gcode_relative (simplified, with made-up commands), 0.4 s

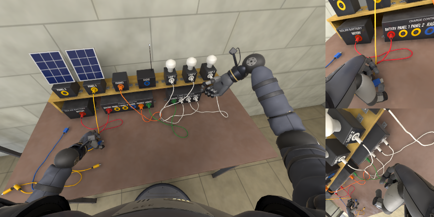R 565 -182 231, -17 95 -26, 28 -20 -94, 7, tips 18 31 106, 18 63 108, 6 44 74, -10 41 66, -21 39 59. L 395 327 13, 23 -34 -91, -83 -56 0, 16, tips 17 -26 107, 17 -69 108, 7 -44 74, -10 -41 66, -21 -39 59. Base. Head 0 53. Camera 125 0 656, 61 0 -80, 0 -100 0

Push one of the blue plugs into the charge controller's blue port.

T1 G91 G1 X0.0 Y0.0 Z0.0 A0.0 B0.0 C0.0 S7.3
T2 G91 G1 X-10.6 Y15.6 Z-14.6 A0.0 B0.0 C0.0 S16.0
